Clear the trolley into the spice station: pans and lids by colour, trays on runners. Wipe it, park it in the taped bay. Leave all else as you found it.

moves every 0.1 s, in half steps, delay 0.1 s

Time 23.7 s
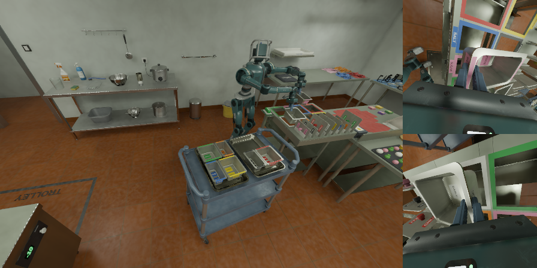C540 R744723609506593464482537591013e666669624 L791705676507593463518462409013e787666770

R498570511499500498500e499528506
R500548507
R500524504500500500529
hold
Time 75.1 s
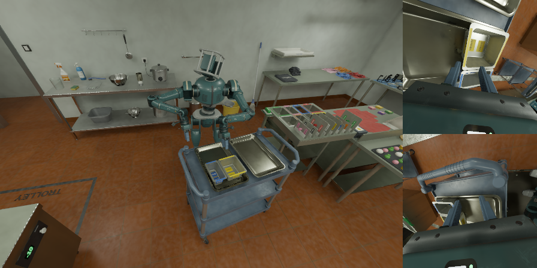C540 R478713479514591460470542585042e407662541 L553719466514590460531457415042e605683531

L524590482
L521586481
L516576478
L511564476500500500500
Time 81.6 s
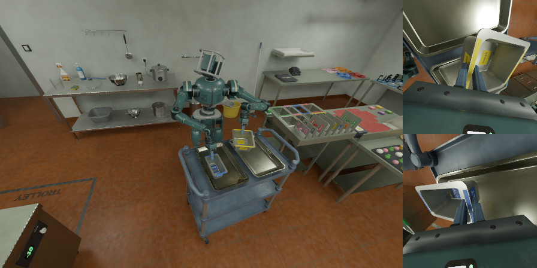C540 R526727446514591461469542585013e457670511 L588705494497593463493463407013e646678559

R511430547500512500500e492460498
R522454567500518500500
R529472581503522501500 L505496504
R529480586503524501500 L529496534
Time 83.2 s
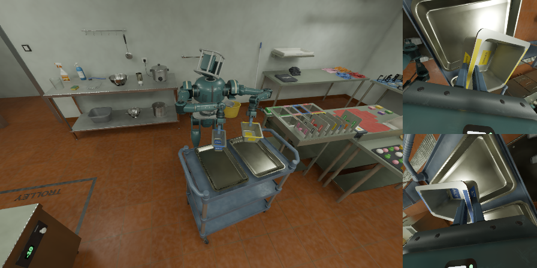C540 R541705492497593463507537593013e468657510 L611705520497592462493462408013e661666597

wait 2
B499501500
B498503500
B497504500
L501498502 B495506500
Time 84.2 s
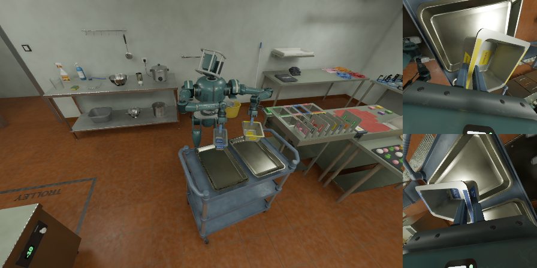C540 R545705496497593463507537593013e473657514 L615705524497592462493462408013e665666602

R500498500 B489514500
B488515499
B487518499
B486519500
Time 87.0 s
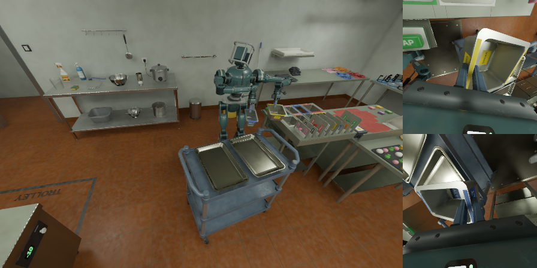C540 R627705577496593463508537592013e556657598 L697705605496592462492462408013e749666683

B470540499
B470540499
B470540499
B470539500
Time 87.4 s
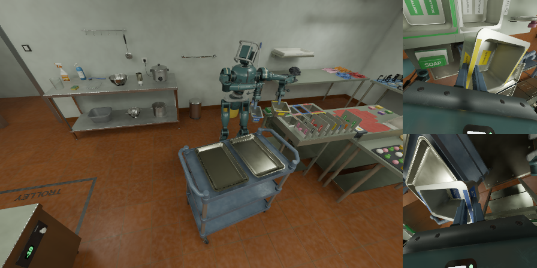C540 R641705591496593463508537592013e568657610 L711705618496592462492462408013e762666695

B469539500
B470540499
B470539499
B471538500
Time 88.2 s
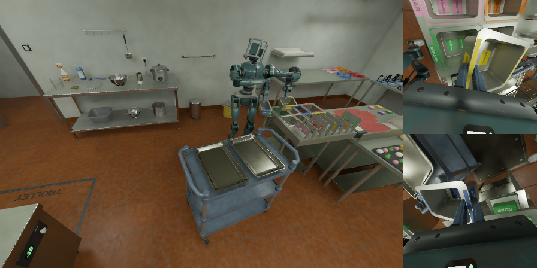C540 R673705623496593463508537592013e602657644 L743705650496592462492462408013e796666728

B474534500
B474533499
B474533499
B476532500
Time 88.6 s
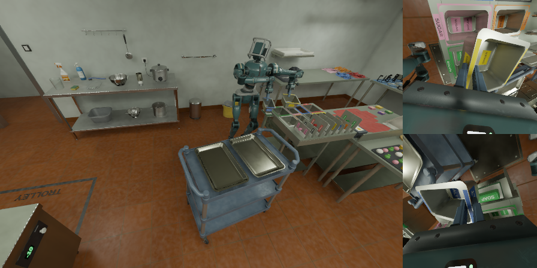C540 R687705636496593463509537592013e616657657 L757705663496592462492462408013e810666741

B477530500
B478529499
B479528499
B479528500
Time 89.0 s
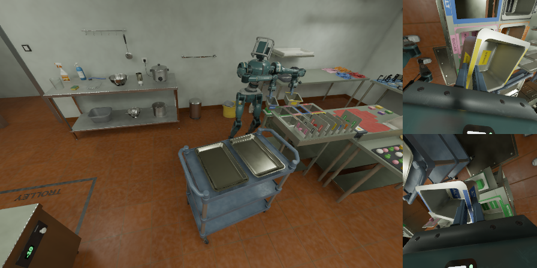C540 R699705648496593463509537592013e628657669 L769705675496592462491462408013e822666752

B480526500
B481524500
B483523500
B484522499
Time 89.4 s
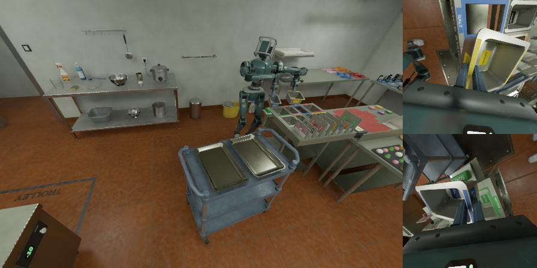C540 R708705657496593463509537592013e635657676 L778705684496592462491462408013e830666760

B485520499
B486518500
B487517500
B488515500
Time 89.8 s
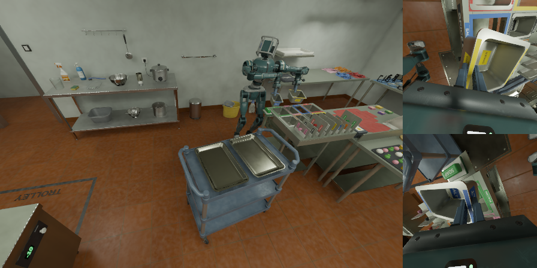C540 R716705664496593463509537592013e644657684 L786705691496592462491462408013e838666767

B490513500
B491512500
B492511500
B493509500
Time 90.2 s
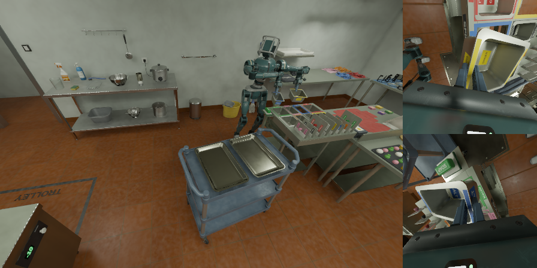C540 R722705670496593463509537592013e649657689 L792705697496592462491462408013e844666773

B494507500
B496505500
B498503500
B499502500
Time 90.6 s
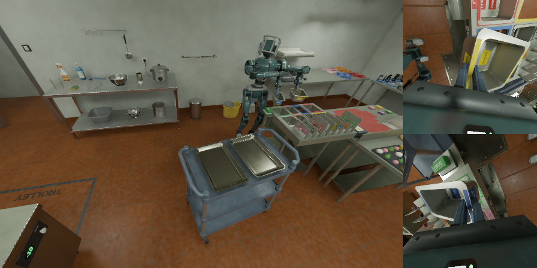C540 R725705673496593463509537592013e652657692 L795705700496592462491462408013e847666776

B500502501
B504506505
B508512512
B512518518
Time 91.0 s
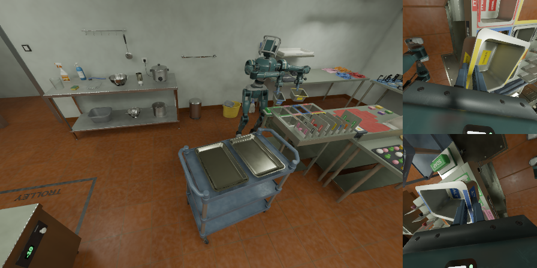C540 R727705673497593463508537592013e654657692 L797705700497592462492462408013e848666776

B515523523
B518528527
B520532531
B522534533
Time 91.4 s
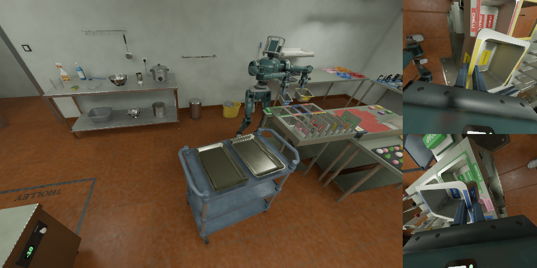C540 R749705668500593463501537593013e678657680 L816705701500592462499462408013e863666782

B522534534
B521534533
B521533532
B520531530
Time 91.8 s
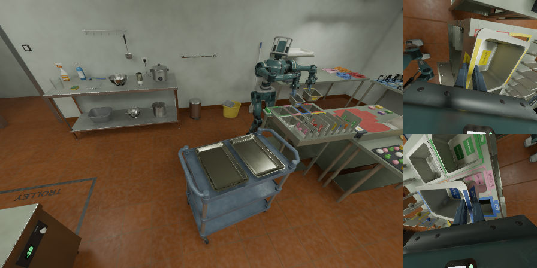C540 R778705665503593463491537592013e706657669 L841705705503592462509462408013e879666790

B517527527
B514522522
B511516516
B507510510
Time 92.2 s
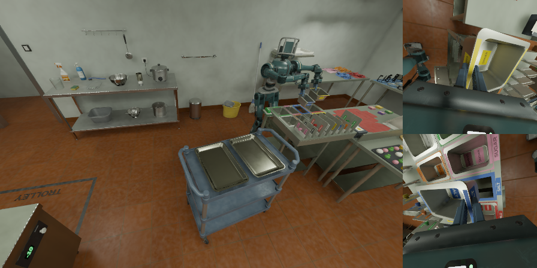C540 R798705665506593463485537592013e722657665 L858705709506592462515462409013e888666796

hold
hold
hold
hold
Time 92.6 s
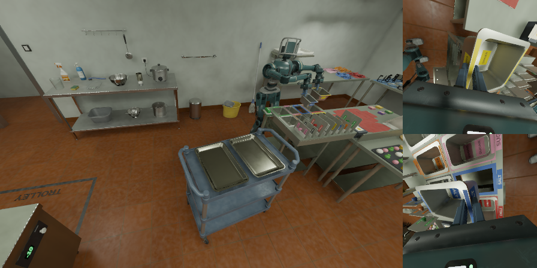C540 R802705665507593463483537591013e727657664 L862705710507592462517462409013e891666798

hold
hold
hold
hold
hold
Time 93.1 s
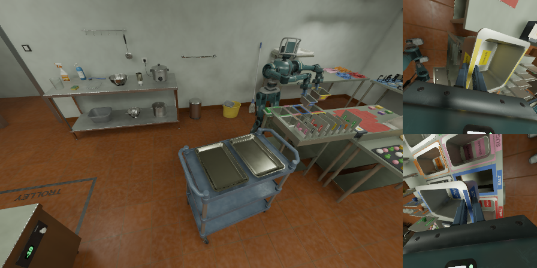C540 R802705665507593463483537591013e727657664 L862705710507592462517462409013e891666797

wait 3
R499532510
R498566518
R498578518500498500500
R498572516
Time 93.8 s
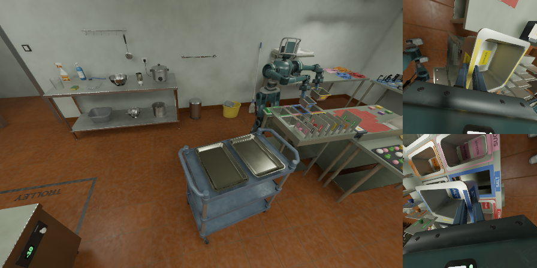C540 R802713667506593463483537591013e727661664 L862705710507592462517462409013e891666797

R499570513
R499566510499500498500
R498566508
R497562509e503528505
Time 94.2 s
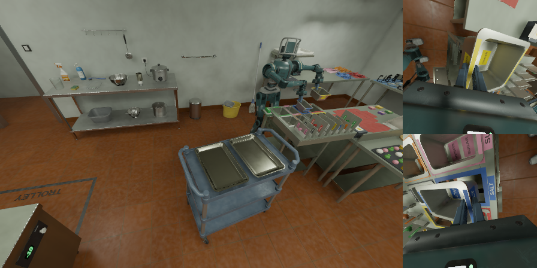C540 R802731670507593463482537591013e728672665 L862705710507592462517462409013e891666797

R497540507
R499520503500500500529
R499508503
hold
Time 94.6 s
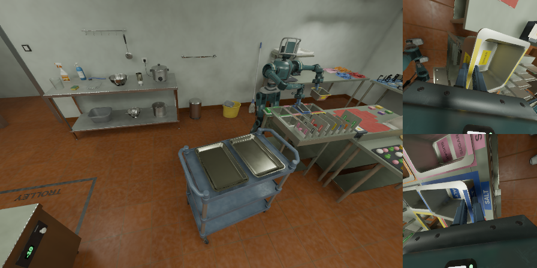C540 R801739671507593464482537591018e728675665 L862705710507592462517462409013e891666797

hold
hold
hold
R500496500
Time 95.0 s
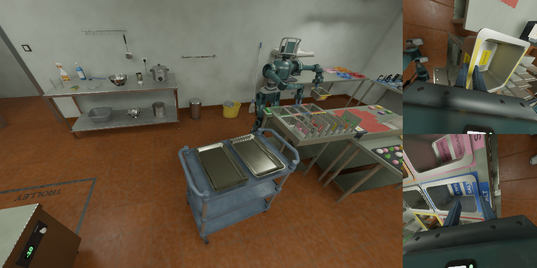C540 R801739671507593463482537591042e728675665 L862705710507592462517462409013e891666797

R499484506
R497470509
R496462512
R497458514
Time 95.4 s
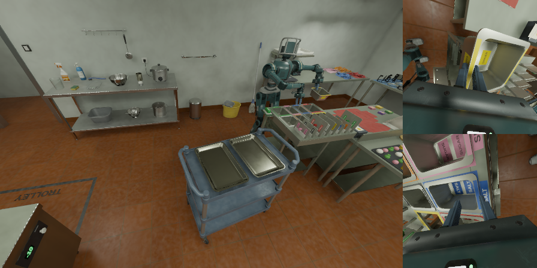C540 R801734672507593463482537591042e728672665 L862705710507592462517462409013e891666797

R493436519
R482418521 L498498494
R454430506 L491498460
R424456482e429472486 L482498424
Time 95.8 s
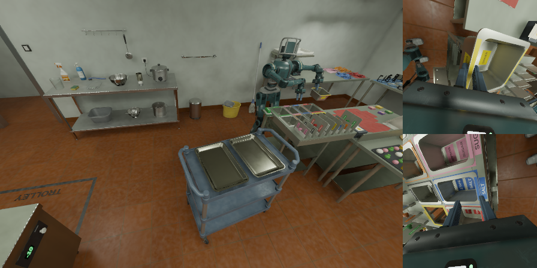C540 R798719676508593463482537591042e725665663 L862705709507592462517462409013e891669793

R409478466e407480489 L477500405
R406488461e393484493 L478498403
R405490464 L478498407
R405490464 L478498407
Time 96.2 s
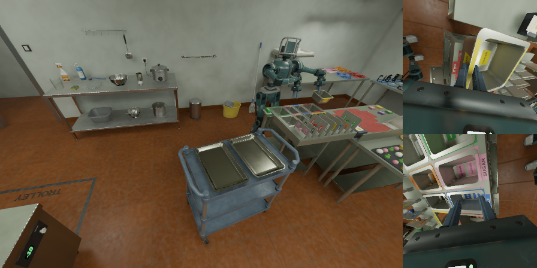C540 R778715669508593464483537591042e701662662 L857705688507593463517462409013e889678767

R406490461 L478496407499498498500
R406492461 L479498409
R407492463 L481498408
R407490463 L480498406
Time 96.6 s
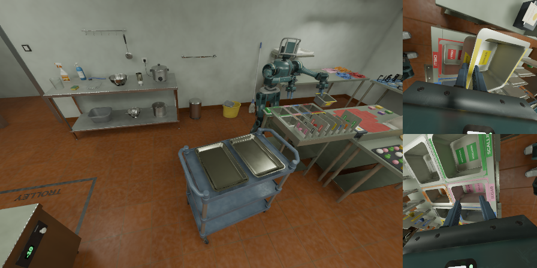C540 R757712661508593464482537591042e676661669 L853705667507593464518463409013e882679747

R408490461e404492557 L478496407
R407490460500502500500e412492564 L480496406
R408492461e420496568 L482498409
R417492468 L483498418
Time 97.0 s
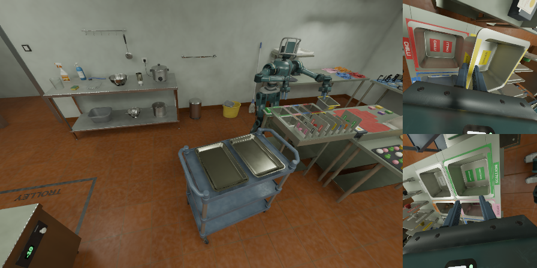C540 R738710653507593464483537591042e659660679 L848705649507593464518463409013e873677734

R448494479 L490496447
R480496491 L497496481
R497498499 L505498497
hold
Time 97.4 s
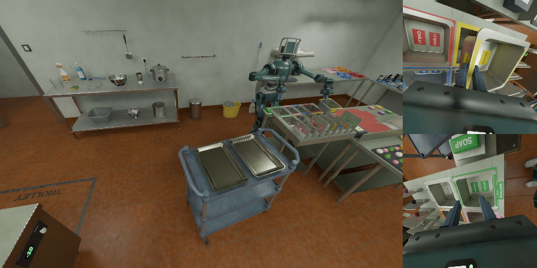C540 R726709648507593464483537591042e650660688 L845705637507593463518463409013e865675725

L500498500
hold
hold
R500500500
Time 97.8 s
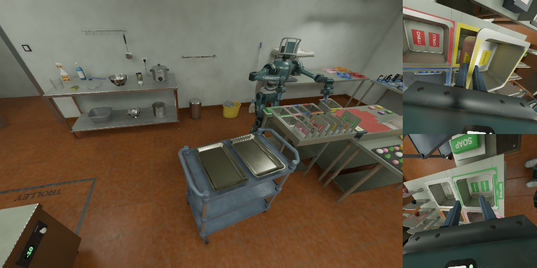C540 R726709648507593463483537591042e650660688 L846705637507593463518462409013e865675725

L501502497
L502528482
L505558468
L505570471
L504570483
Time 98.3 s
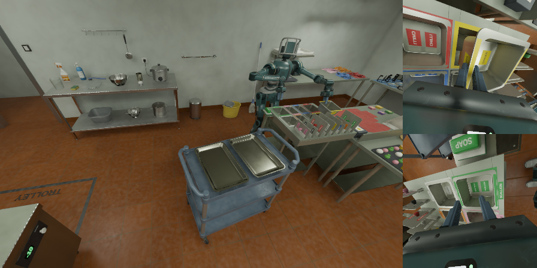C540 R726709648507593463483537591042e650660688 L846712633507593463518463409013e863678724

L501568497499500498500
L499566506e499524506
L497566509
L499562510
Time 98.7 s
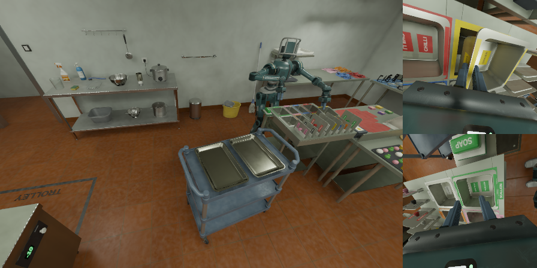C540 R726709648507593463483537591042e650660688 L847728631508593464518463409013e861684724

L500542507
L500522504500500500529
L498506501
hold
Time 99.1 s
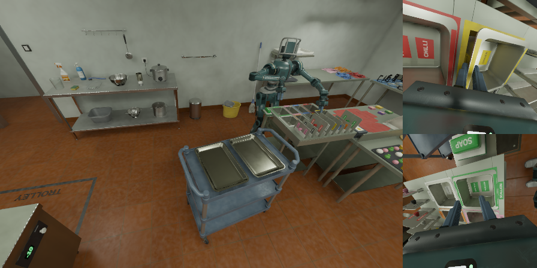C540 R726709648507593463483537591042e650660688 L847738633508593464518463409018e861688726

hold
hold
hold
L501498502
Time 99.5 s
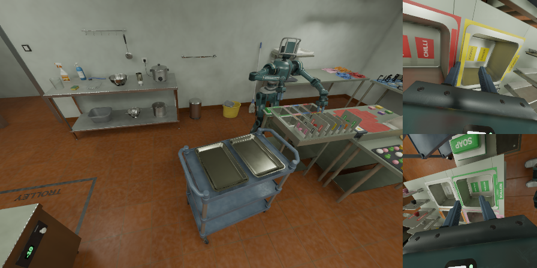C540 R726709648507593463483537591042e650660688 L846738633507593463518463409042e860688726

L499484506
L498468511
L499462513
L497458514
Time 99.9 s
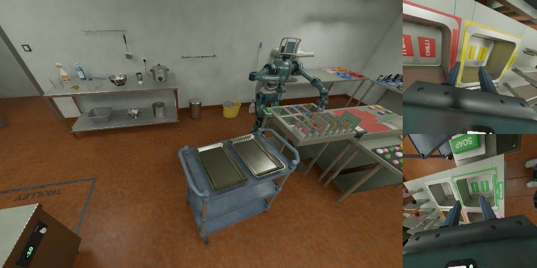C540 R726709648507593463483537591042e650660688 L846734634508593463518463409042e862687727

L497438521
L497422533
L504430557
L510450579
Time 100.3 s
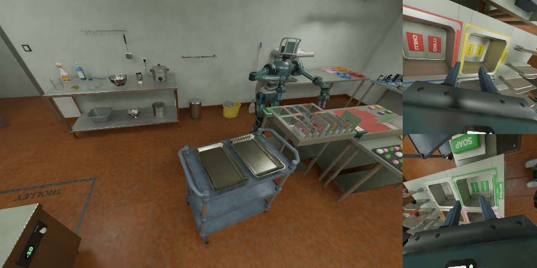C540 R726709648507593463483537591042e650660688 L846719641508593463518462409042e869682732

L517472589
L519484595
L520490597501500502500e549496580
L522490600e547488584
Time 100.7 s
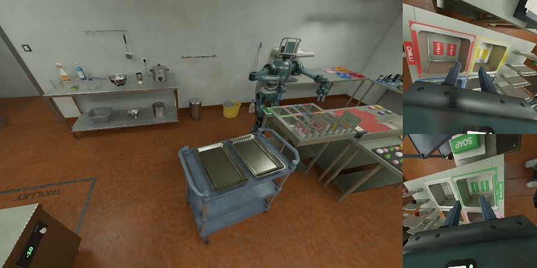C540 R726709648507593463483537591042e650660688 L849713658508592463518462409042e878682743

L521490599
L520490597
R500500500 L520488597
L521488599
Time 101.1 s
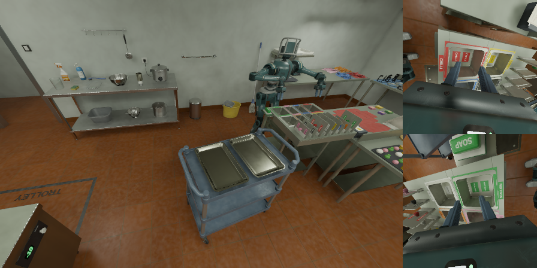C540 R726709648507593463483537591042e650660688 L854710680508592463518462409042e887680762

L521490599
L521490599
L520488594501500502500
L518490586
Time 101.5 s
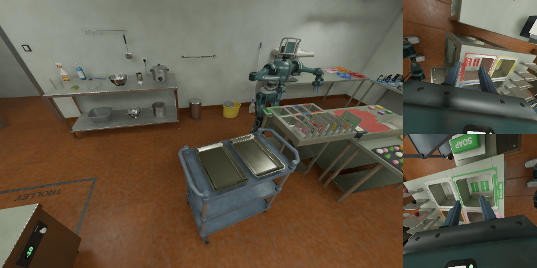C540 R726709648507593463483537591042e650660688 L858708702508592463518462409042e892673786

L511494555
L506498520
L502500503
hold
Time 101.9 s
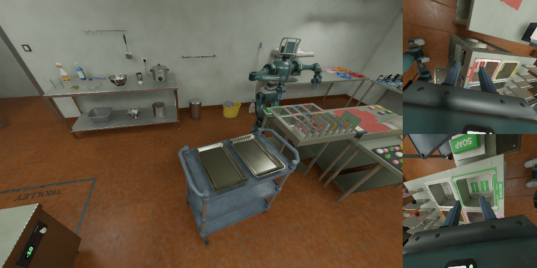C540 R726709648507593463483537591042e650660688 L861706715507593463518462409042e890664802

hold
B500500501
B501497508
B502494521
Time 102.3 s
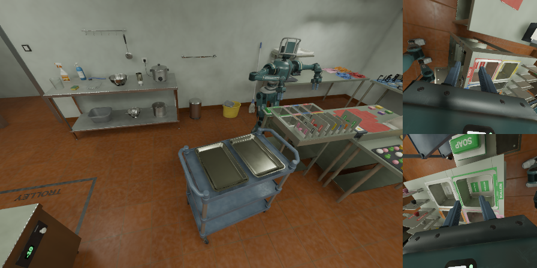C540 R726709648507593463483537591042e650660687 L861706715507593463518462409042e889664803

B504489535
B506486548
B507483558
B508481567
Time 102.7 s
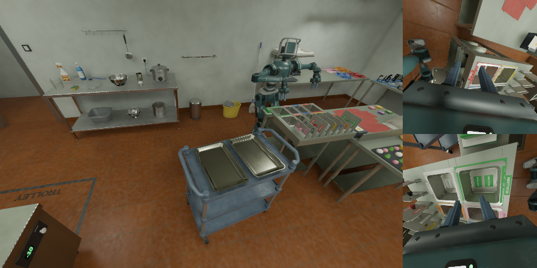C540 R735709643511593464474537589042e656660675 L863706722511593464527462411042e883664812

B509479569
B509479571
B508480568
B507482562
